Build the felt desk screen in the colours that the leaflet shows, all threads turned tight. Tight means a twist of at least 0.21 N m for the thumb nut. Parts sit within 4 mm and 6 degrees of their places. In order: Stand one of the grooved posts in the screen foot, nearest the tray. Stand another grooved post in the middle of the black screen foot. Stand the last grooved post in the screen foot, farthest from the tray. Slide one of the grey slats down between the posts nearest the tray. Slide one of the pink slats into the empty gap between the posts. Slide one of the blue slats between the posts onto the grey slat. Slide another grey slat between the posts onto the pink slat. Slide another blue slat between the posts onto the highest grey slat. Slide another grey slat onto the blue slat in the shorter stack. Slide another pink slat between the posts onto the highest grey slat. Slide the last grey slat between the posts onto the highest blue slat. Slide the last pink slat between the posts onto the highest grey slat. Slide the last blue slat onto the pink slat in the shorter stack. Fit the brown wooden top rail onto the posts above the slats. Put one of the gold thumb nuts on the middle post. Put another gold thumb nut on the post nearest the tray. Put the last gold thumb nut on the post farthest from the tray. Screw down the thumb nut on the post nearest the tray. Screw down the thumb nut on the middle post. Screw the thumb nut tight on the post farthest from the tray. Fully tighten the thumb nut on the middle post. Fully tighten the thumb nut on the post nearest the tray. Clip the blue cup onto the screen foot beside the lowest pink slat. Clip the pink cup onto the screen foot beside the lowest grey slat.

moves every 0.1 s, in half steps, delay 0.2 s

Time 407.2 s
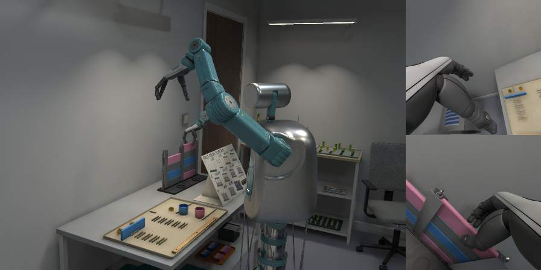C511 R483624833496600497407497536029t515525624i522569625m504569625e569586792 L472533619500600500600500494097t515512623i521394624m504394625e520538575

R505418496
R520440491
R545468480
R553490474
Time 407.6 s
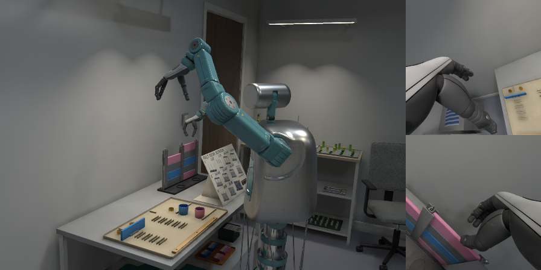C511 R484606832496600497407497536030t515525624i522569625m504569625e568582792 L472533619500600500600500494097t515512623i521394624m504394625e520538575

R545502476
R528504484497498501500
hold
hold
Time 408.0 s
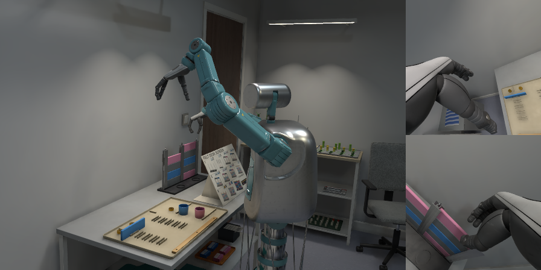C511 R493605827495600497407497536030t515525624i522569625m504569625e581580794 L472533619500600500600500494097t515512623i521394624m504394625e520538575

hold
hold
hold
B501501501
B504507511
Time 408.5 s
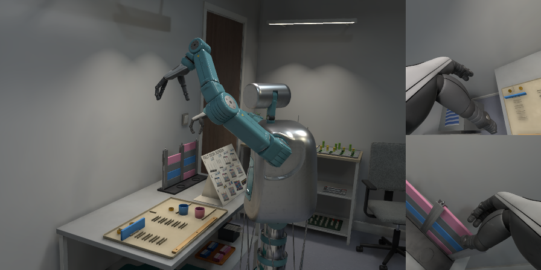C511 R494606827495600496407497536030t515525624i522569625m504569625e581580794 L472533619500600500600500494097t515512623i521394624m504394625e520538575

B510518528
B516530545
B520537555
B520537556
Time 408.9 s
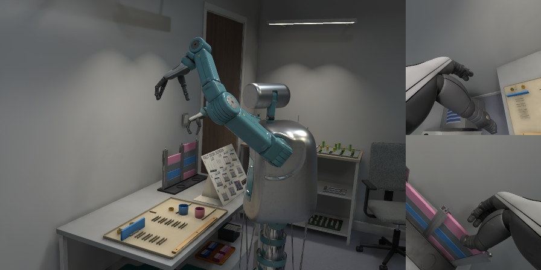C511 R481606817495600495405497530030t515525624i522569625m504569625e566580786 L472533609500600499600500499097t515512623i521394624m504394625e522538562

B517531548
B512521532
B505509513
hold
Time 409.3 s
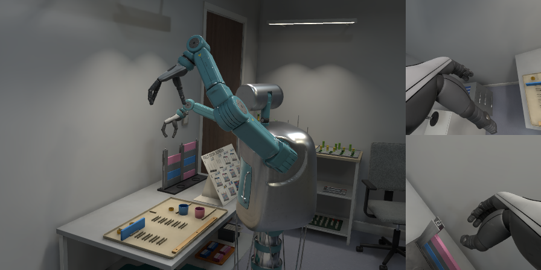C511 R447605779497600495401497514030t515525624i522570625m504569625e540580767 L471533571500600501599500516097t515512623i521394624m504394625e528538539

hold
hold
hold
R499500496
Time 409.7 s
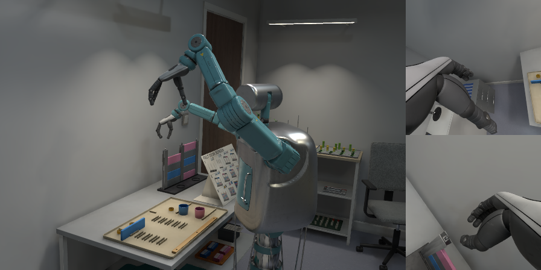C511 R447606780496600495401497514030t515525624i522570625m504569625e540580766 L472533572500600500599500516097t515512623i521394624m504394625e528538539

hold
hold
hold
hold
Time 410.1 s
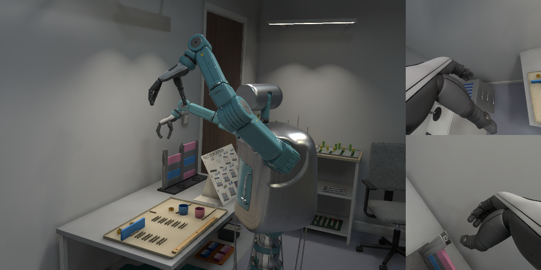C511 R447606780496600495401497514030t515525624i522570625m504569625e540580766 L472533572500600500599500516097t515512623i521394624m504394625e528538539

R498506487t500501500i499499500
R497512472500502500500t500508498i499495499m500498499
R495520448500504500500t500502500i500498500m500498500
R491528427501504499500t500504500i500498500
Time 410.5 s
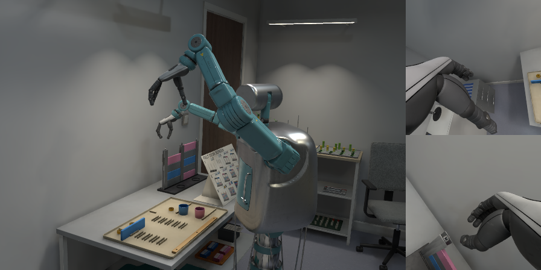C511 R447606778496600495401497514029t515525624i521569625m504569625e540580767 L472533572500600500599500516097t515512623i521394624m504394625e528538539

R489536411501504499500t501514497i500491498m500495499
R487540401500506500500t500499500i500499500m499500500
R486540397500508500500t501509497i500493498m500496499
R486538397499506499500t499492502i500504501m500501501
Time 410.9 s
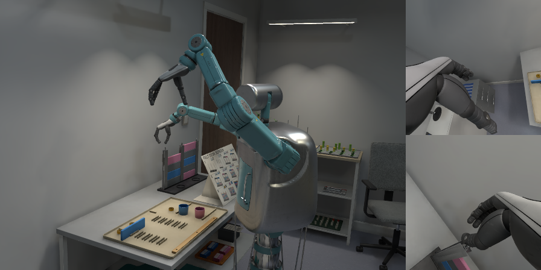C511 R444614759497600496402497518012t516536622i521562624m504565624e540581767 L472533571500600500599500516097t515512623i521394624m504394625e528538539

R486538397500506497500i500503501
R483538397501506499500
R483538397500508500500
R483538397500508500500
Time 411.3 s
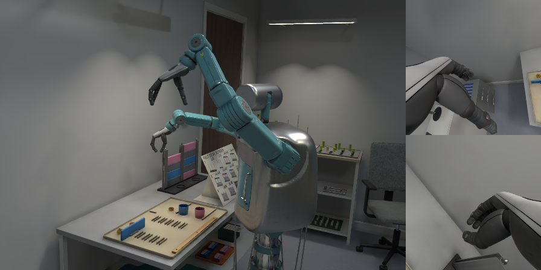C511 R442621739497600497403498522020t515530624i521565625m504565625e532585764 L472533571500600500599500516097t515512623i521394624m504394625e528538539

R482536398501508499500e433528463
R480534397501506499500
R480534397500506500500
R482536396500508500500
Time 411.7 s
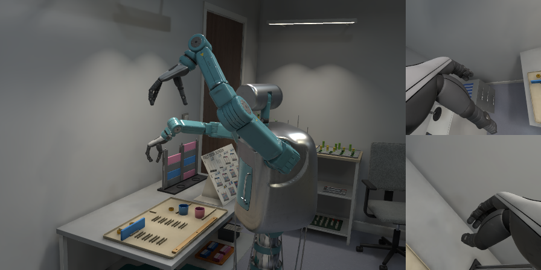C511 R437630715498600498404498528022t515528624i521565625m504566625e518592756 L472533571500600500599500516097t515512623i521394624m504394625e528538539

R480534397501508499500
R482534398501508499500
R485536398501506499500e442524424
R486538397500506500500e448522419
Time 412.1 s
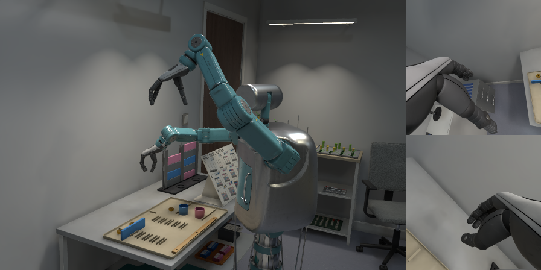C511 R434636695498600498406499533022t515528624i521565625m504566625e504599742 L472533571500600500599500516097t515512623i521394624m504394625e528538539

R489538397500506500500e454524416
R492540397500506500500e461526411
R492540397500506500500e466524409
R493540398500506500500e473522404
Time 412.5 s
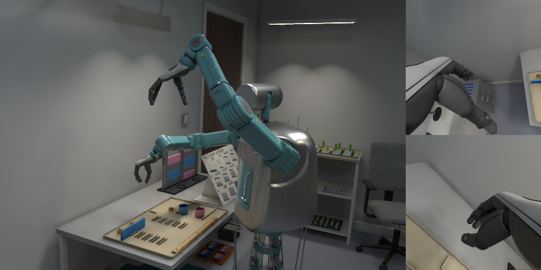C511 R431645673499600499407500538022t515528624i521565625m504566625e494604724 L472533571500600500599500516097t515512623i521394624m504394625e528538539

R496542398501506499500e480520403
R497542400e486518400
R499544398500504500500e493516398
R497544400500504500500e501512395
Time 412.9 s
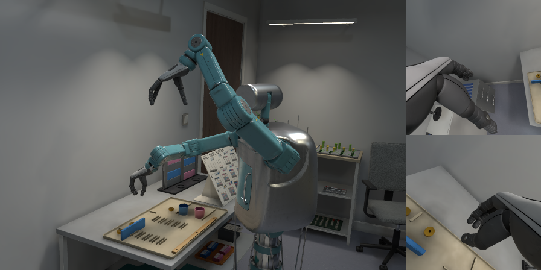C511 R430653652500600500409500542022t515528624i521565625m504566625e489608703 L472533571500600500599500516097t515512623i521394624m504394625e528538539

R499540407500504500500e507508398
R499536421501504501500e513504406
R499534449
R500530475499502501500
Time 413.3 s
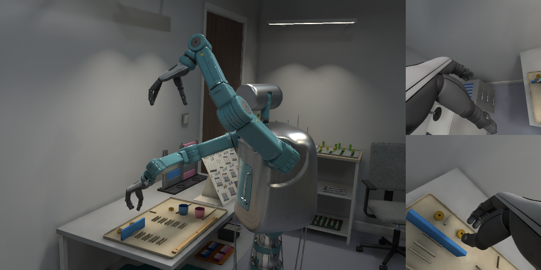C511 R429662631501600500411501545022t515528624i521565625m504566625e490610681 L472533571500600500599500516097t515512623i521394624m504394625e528538539

R500520494
hold
hold
R500498500
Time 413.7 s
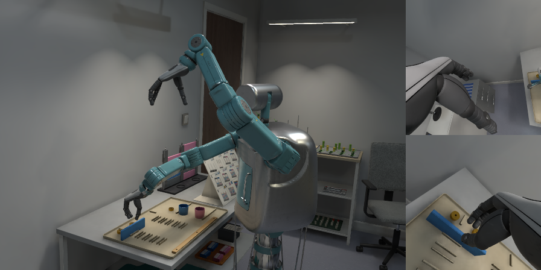C511 R429668626500600500411500546022t515528624i521565625m504566625e492611676 L472533572500600500599500516097t515512623i521394624m504394625e528538539

hold
hold
hold
R500500503
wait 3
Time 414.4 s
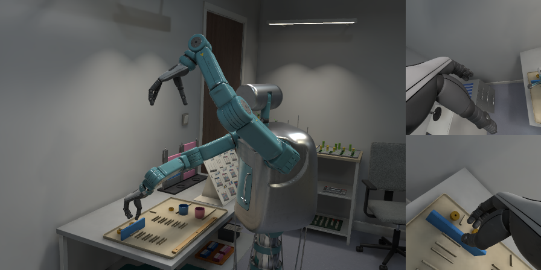C511 R429667626500600500411500546022t515528624i521565625m504566625e491611677 L472533571500600500599500516097t515512623i521394624m504394625e528538539

R500512500
R500526500
R500536500500498500500
R501538501
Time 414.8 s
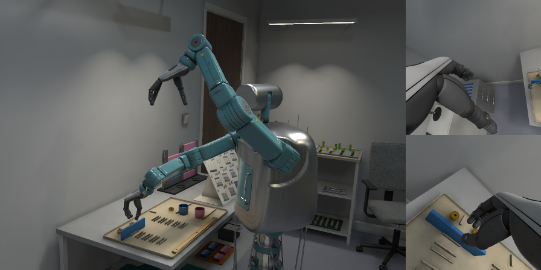C511 R429670627500600500411500546022t515528624i521565625m504566625e492612676 L472533571500600500599500516097t515512623i521394624m504394625e528538539

R503534500
R501526499
R500514497
hold
